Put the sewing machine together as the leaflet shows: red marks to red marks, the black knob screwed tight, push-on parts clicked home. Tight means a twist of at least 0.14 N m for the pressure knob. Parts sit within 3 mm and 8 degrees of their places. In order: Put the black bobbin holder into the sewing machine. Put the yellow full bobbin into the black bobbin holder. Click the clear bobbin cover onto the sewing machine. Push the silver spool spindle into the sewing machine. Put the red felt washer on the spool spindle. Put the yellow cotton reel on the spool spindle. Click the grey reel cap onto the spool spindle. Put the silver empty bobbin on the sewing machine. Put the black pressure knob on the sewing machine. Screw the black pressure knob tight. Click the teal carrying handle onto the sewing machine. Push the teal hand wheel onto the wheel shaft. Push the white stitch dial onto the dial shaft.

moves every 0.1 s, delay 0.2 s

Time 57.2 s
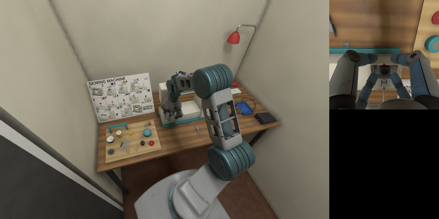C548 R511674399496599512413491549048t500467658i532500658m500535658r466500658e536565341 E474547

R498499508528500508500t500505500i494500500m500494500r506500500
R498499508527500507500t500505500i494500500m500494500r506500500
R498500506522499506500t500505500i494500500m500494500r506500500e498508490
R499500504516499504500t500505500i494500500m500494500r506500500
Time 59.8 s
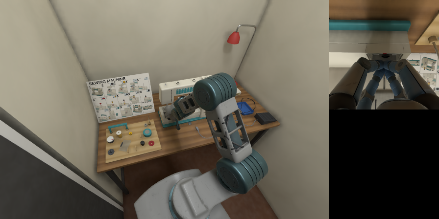C548 R508678408482574565418453531004t500488658i509500659m500512659r490500658e536568332 E474547

R500506502t500504498i493500496
R500504501t500504498
Rr506500497
Rm500494497
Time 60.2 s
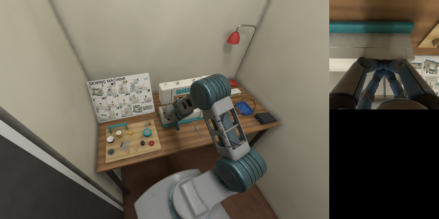C547 R508682410482574565418452531005t500488658i509500659m500512658r490500658e535571335 E474547

hold
Rt500503498
Ri494500496
R501502500
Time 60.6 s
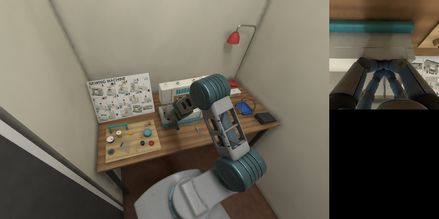C547 R508682410482574565417453531004t500489658i510500659m500512658r490500658e535571335 E474547

R501503500500498501500
R501503501500495501500
R501503501500494500500
R500502501500495500500i494500497
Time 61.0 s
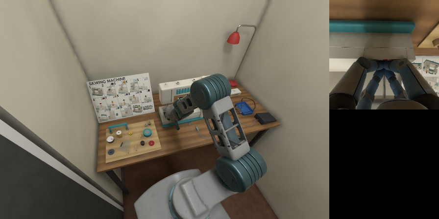C547 R508682411480574565417452529004t500489657i510500658m500512658r490500658e535571336 E474547

R499502499t500510494i483500490m500483490r517500490
R499502499500500501500t500518489i472500481m500472481r527500481
R499502498500503500500t500521487i467500477m500468477r532500477
R499502497500506500500
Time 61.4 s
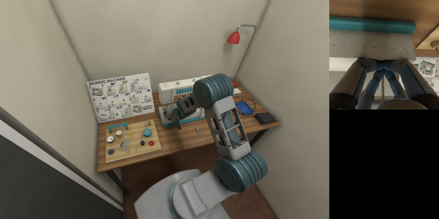C547 R507682411477574564416452525003t500489657i509500658m500511658r491500658e537572336 E474547

R498502497500508500500t500521488
R499502497499509500500i468500477
R500502497499508500500m500468478
R501503497500506500500t500521487
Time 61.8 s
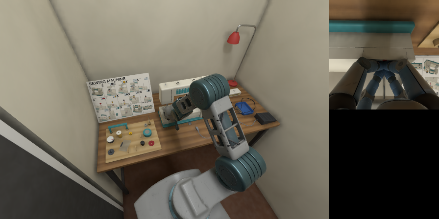C547 R507682411483574566418452532001t500490657i508500658m500510657r492500657e534572336 E474547

hold
R502503498500500501500t500518489i471500480m500472481r527500481
R502503498499496501500t500512493i479500487m500480488r519500488
R503504499499494500500t500506497i488500494m500489494r510500494
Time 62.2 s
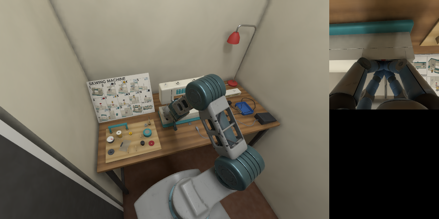C547 R508682410487573567420452537001t500490657i508500658m500510658r491500657e531572335 E474547

R503504500500493500500t500502499i494500497m500495497r504500498
R502504501500492500500i494500497m500495497
Rt500502498
R501504499500501500500i494500496r505500497
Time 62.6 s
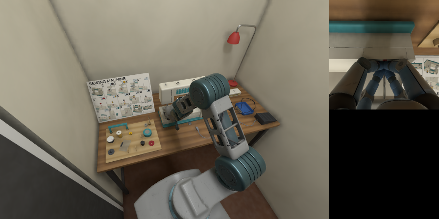C547 R508682411480574564417453529004t500489657i510500659m500512658r490500658e536571337 E474547

R500503498500505501500t500510494i483500489m500483490r516500490
Rt500518490i472500481m500472482r527500482
Rt500518490i471500481m500472481r527500482
Rt500518489i471500480m500471481r527500481
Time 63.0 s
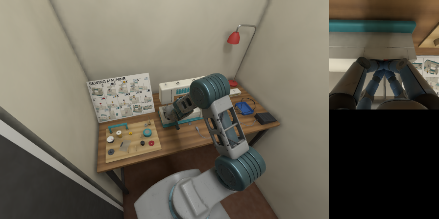C548 R508682411482574565418452531003t500490656i509500658m500511658r491500657e535571336 E474547

Rt500519489i470500479m500470480r528500480
Rt500520488i469500478m500469479r529500479
R500498496t500521488i467500477m500468478r531500479
R500490495
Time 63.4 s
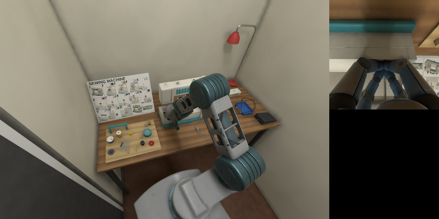C547 R508682411482574565418452531001t500490656i508500658m500510658r491500657e535571336 E474547

R500486496t500516491i475500484m500476484r523500485
R501492498500500500500t500510495i484500490m500484491r515500491
R500498500t500503498i493500496m500494496r505500497
R500500500t500503499i494500497m500495497r504500498
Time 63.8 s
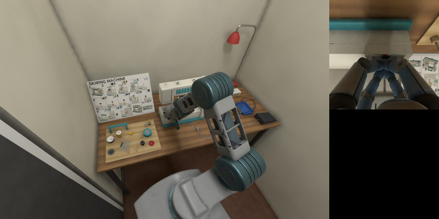C547 R508678409481574565418452531002t500490657i509500658m500511658r491500658e536568334 E474547

Rt500503498r504500497
R501497499499503501500r505500497
R502493498498507504500
R504492498495516510500t500503498i494500496
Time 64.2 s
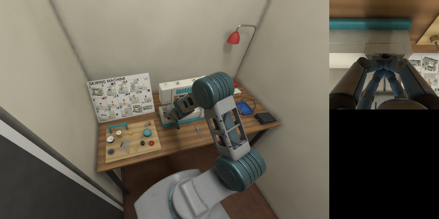C548 R508678409482574565418452531005t500488658i510500659m500512658r490500658e536568333 E474547

R507495499490527516500e503498493
R508498501487534520500
R509499501486538522500m500494497
R509499502486539523500t500501500i499500500m500497499r502500500
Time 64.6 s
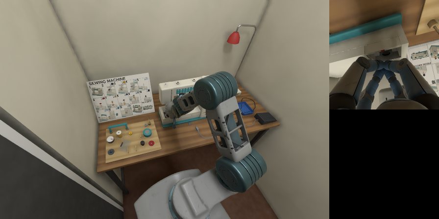C548 R510676408487578562440444558005t500488657i510500658m500512658r490500658e537567331 E474547

R510499502486540524500
R511499501486539523500
R510500501487537522500m500496499r503500499
R508500501489531518500
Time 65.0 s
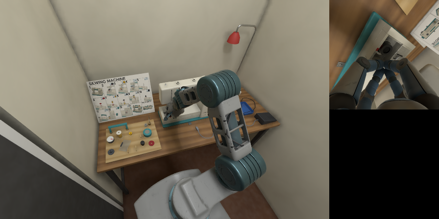C547 R515676409492587549511452587006t500487658i511500659m500513659r489500659e540565333 E474547

R506500501492523514500t500502500
R504499501495514509500t500500499i496500497m500496497r504500497
Rt500501498i494500496m500494496r506500496
R500500500499501500500
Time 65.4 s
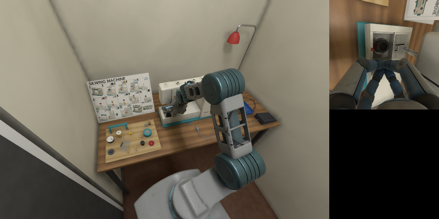C548 R518676409489590542548468582006t500487658i511500659m500512659r489500659e543565334 E474547

hold
R500500500500500500500t500502499
R496501500504501501500
R488501500510502503500
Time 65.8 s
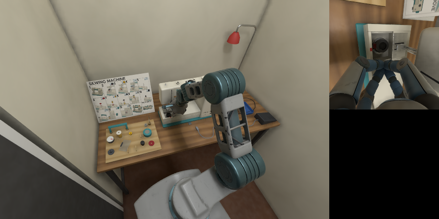C548 R518676409489591541551470581006t500487657i510500658m500512658r490500658e543565335 E474547

R480502499516503504500
R478503499519503504500e483507488
R480505500516502504500m500495497
R487507501510501502500
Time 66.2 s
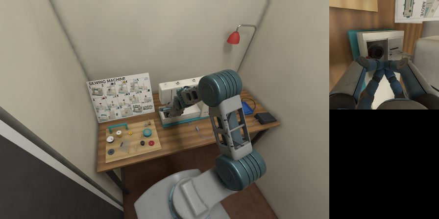C548 R512676409487582555555460573006t500487657i510500658m500512658r490500658e540566333 E474547

R493509502504501501500
R496511502i496500497
R497510501
R499508501
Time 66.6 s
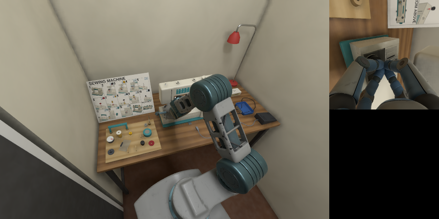C548 R507679410486575565558453567006t500487657i510500658m500512658r490500658e534570332 E474547

R500504501
R500502500
hold
hold
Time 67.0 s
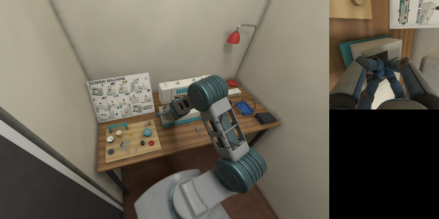C548 R507681411486575565558453567006t500487657i510500657m500512658r490500657e533572334 E474547

hold
Rr504500497
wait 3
R500501500
hold
hold
R501501499501499500500t500508496i485500492m500484491r516500492
R501501499501498500500t500516491i474500483m500473483r526500483
R502501499500498500500t500519488i469500478m500469478r531500478
R502501499500498500500i470500479r530500479
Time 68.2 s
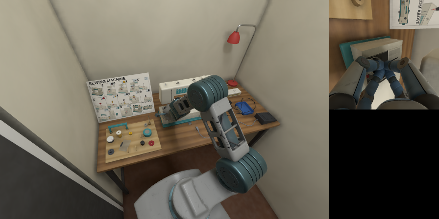C547 R507682410485574565557453567003t500489656i509500656m500511657r491500656e533572334 E474547

R502501499500498499500t500518489i470500479
R502501499500498499500m500469479r530500479
R502501499500498500500i470500479
Rt500519489
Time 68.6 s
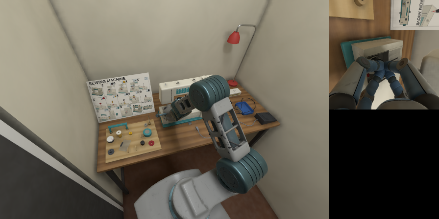C547 R507682410483574565555453569002t500490655i508500656m500510657r492500656e534572334 E474547

R502501499t500513493i477500485m500476485r523500485
Rt500507497i486500492m500485492r514500492
R501502500t500501499i495500497m500494497r505500497
R501503500t500501500i496500498m500495498r504500498
Rt500501499m500495497
Rt500501499
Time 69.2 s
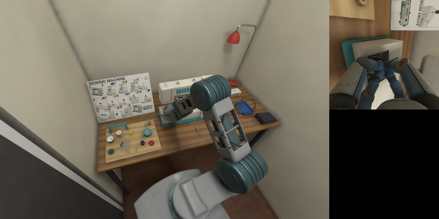C547 R507681410482574565555453569004t500489656i510500657m500512658r490500657e535572334 E474547

hold
R500500500500500500500
Rr505500497
hold
Rt500501499
Ri495500497m500495497
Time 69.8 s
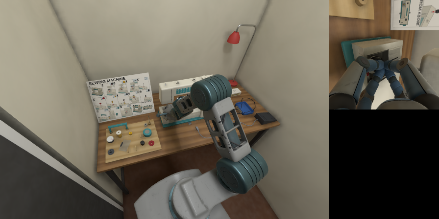C548 R507681410482574564555453569006t500488656i510500657m500512658r490500657e535571334 E474547

hold
R500502499
R500504499501499499500r504500498
R501504499
R501504499i496500498
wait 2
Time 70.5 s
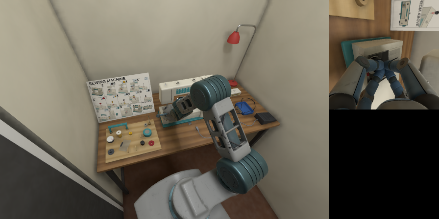C547 R507681410482574565554453570005t500488656i510500657m500512658r490500657e535572334 E474547

hold
hold
hold
hold
hold
hold
hold
Rt500499500
hold
hold
Rr503500498
hold
hold
Ri497500498
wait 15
Rt500499500
hold
hold
hold
hold
hold
Rm500496497
hold
hold
Rm500495498
hold
hold
Rr503500498
Rt500498500
hold
hold
R500502498499500499500
R500500499498501499500
R499499500494502498500t500499501
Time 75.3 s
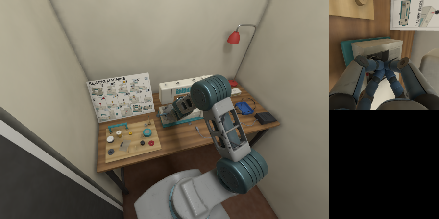C547 R507681410482574565554453570006t500488655i510500657m500512657r490500656e535572334 E474547

R498499502490503497500
R498498503489503497500
R498498503490503497500
R499500502494502498500t500501500
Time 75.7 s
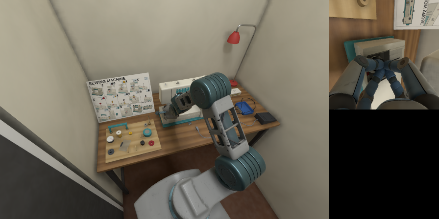C548 R507681410487583555555460573007t500486656i510500657m500512657r490500656e535570336 E474547

R499503502
hold
hold
Rt500502499i495500497m500494497r505500498
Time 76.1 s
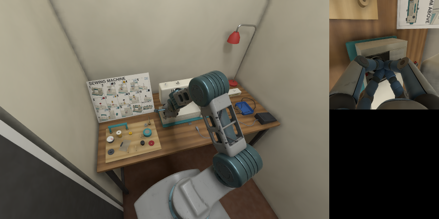C548 R507682411489585551556463574007t500487656i510500657m500512657r490500657e534570337 E474547

Rt500501500i497500499m500495498r503500499
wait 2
R500501500i497500498
hold
R500502500t500505498i491500495m500490495r509500495
Rt500512493i480500487m500479486r520500487
R500501500t500518489i472500479m500470478r528500479
Rt500514491i477500483m500475482r523500483
Rt500507496i486500491m500485490r514500491
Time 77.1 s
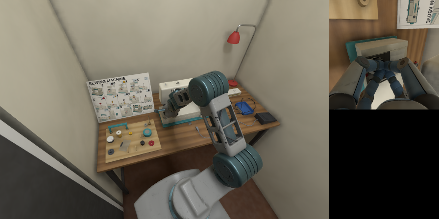C548 R507682411489586551556463574003t500489655i509500656m500511656r491500656e534570338 E474547

Rt500501499i496500497m500494496r504500497
Rt500498501i501500500m500499499r500500499
Rr500500499
Ri499500499
R500501500
Ri498500499
Rt500503499i494500498m500493497r506500498
Rt500511495i482500491m500481490r518500491
R500501500t500515492i476500485m500475485r524500486
Rt500515492i476500485m500475485r524500485
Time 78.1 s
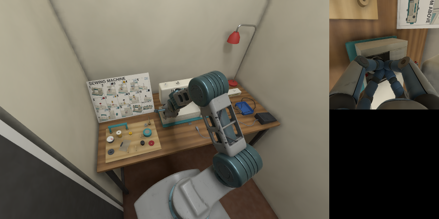C547 R507682411489585551556463574006t500487656i510500656m500512657r490500656e534570338 E474547

Rt500514493i477500486r523500486
R500500500500499500500t500508497i485500493m500484492r515500493
R501500499500498500500i486500493r514500493
R501501499500498500500t500509496i484500491m500483491r516500492
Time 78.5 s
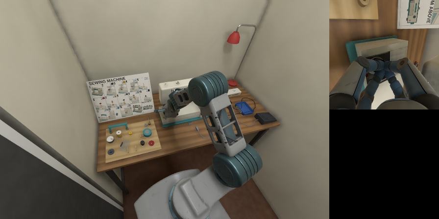C548 R507682411489585551556463574003t500489655i508500656m500511657r492500656e534570338 E474547

R501501499500498500500t500512494i480500488m500479488r519500489
R501501499500498500500t500514492i477500485m500476485r522500486
R501501499500498500500t500516491i474500483m500473483r525500483
Rt500518490i471500481m500470481r528500481
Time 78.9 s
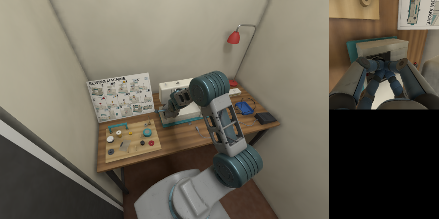C547 R507682410488585551554463576003t500489656i508500657m500511658r492500657e535570337 E474547

R501501500499499500500t500520488i469500478m500468478r531500478
hold
R501500500500499500500m500468477
R500501500
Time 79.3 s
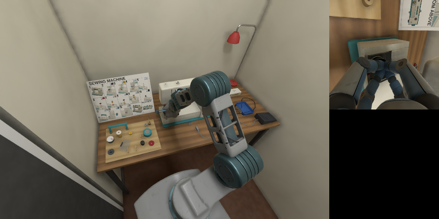C547 R507682410487586550552463577002t500489656i508500657m500511658r492500657e535570338 E474547

Rt500519489i471500479m500469479r529500480
Rt500515492i476500484m500474484r524500485
Rt500517490i473500482m500472481r527500482
Rt500501501i498500500m500496499r502500500
Rt500503501m500495499
Rt500504500
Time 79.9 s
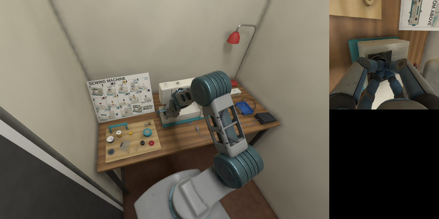C547 R507682410486586550552463577003t500489657i508500657m500511658r492500657e536570338 E474547

R500503500t500504498i493500497m500492496r506500497
R500504500t500512493i480500489m500479488r518500490
R501504500t500520488i470500480m500469479r529500481
Rt500522486i466500476m500465476r533500477
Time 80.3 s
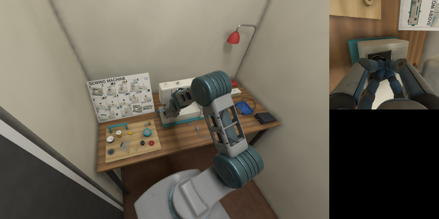C547 R507682410486585550552463577005t500489659i510500659m500512660r491500658e536570338 E474547

R501503500t500518489i472500481m500471481r527500482
R501503500t500514492i478500486m500477486r521500487
R501503500t500510495i484500491m500483490r515500491
Rt500507497i489500494m500488494r510500495
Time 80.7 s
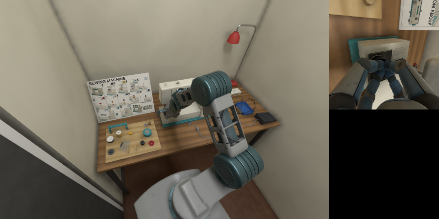C547 R508682410486585550552463577002t500490658i508500658m500511659r492500658e536570338 E474547

hold
R501504499i488500493m500486493r512500494
Rt500509496i486500493m500485492r513500493
Rt500510495i485500491m500483491r514500492
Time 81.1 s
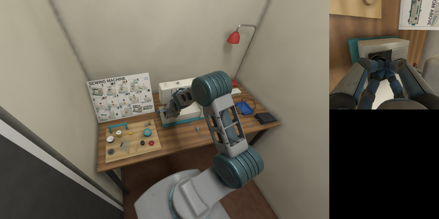C547 R508682410486585550552463577004t500489658i509500659m500512659r492500658e536570338 E474547

Ri484500491r515500492
R501499498t500502497i493500494m500491494r506500495
R502493497t500490499i516500500m500513499r484500500
R501486495t500472501i537500501m500526499r463500501
R502484492t500472501i530500501m500531500r470500501
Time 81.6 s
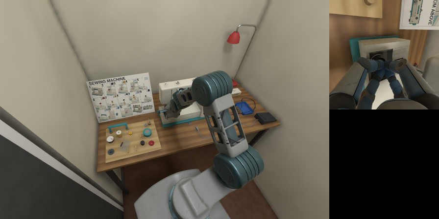C548 R508681409486586550552463577009t500486657i511500658m500514658r489500658e537569336 E474547

R503486492498501497500t500480500i523500499m500523499r477500499
R506492492495502493500t500486499i510500498r487500498
R506497493493503487500t500490499m500505499r490500498
R507498495491504483500t500496499r497500499
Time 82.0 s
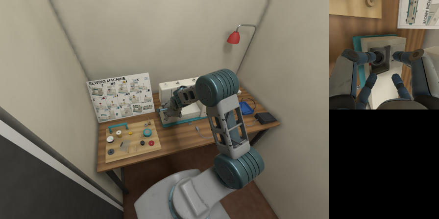C547 R510676407489587548551463578064t500459658i542500659m500542658r459500658e538565333 E474547

R508500495490504481500t500501500
R509500495490505480500
R507500495491505482500
R504499496492503486500
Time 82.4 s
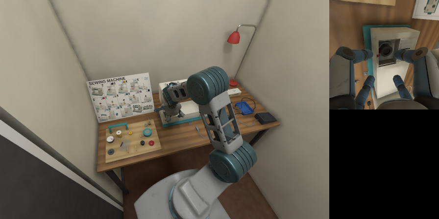C547 R514675403516592535546462580072t500454657i546500658m500545657r454500657e528565336 E474547

R503500498495502492500
hold
hold
hold
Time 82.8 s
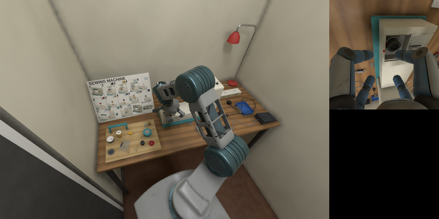C548 R516675402528592528543462582071t500455657i546500658m500545657r454500657e523567339 E474547

R494497492497500503500
R487494485494500507500e510495492
R479497485494500509500e508497493
R474503489494500509500
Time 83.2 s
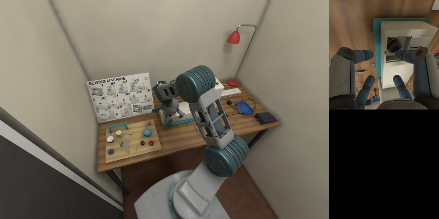C548 R513674399524594524545467583071t500455657i546500658m500545657r454500657e525566338 E474547

R471507492494499508500
R472507493494499507500
R479509494496500505500
R486512497498500503500
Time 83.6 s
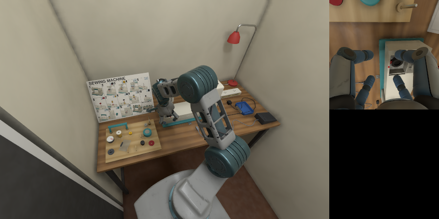C547 R502676395513598516548479586071t500455657i546500658m500545657r454500657e524567339 E474547

R492514498499500502500
R495513499
R498509500
hold
